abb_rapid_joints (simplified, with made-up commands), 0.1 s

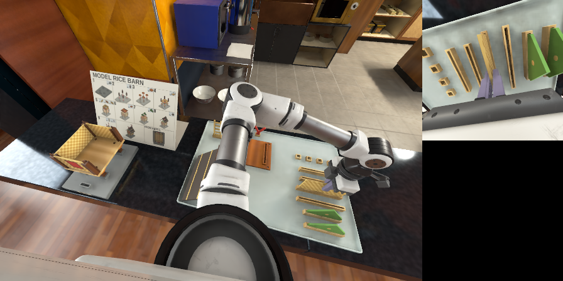R joints -2 94 100 109 90 79 -9, 536 -372 73, 0 0 -100, -99 12 0, 4. Torso joints 666. Base. Head 8 52. Camera 244 10 650, 61 9 -79, 14 -99 0
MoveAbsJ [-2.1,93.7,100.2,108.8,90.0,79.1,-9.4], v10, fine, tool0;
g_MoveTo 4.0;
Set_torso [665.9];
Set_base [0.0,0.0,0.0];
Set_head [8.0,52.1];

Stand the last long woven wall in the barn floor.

MoveAbsJ [-4.2,96.5,97.1,110.8,86.5,81.5,-10.5], v200, fine, tool0;
g_MoveTo 0.0;
Set_base [-0.2,0.2,0.0];
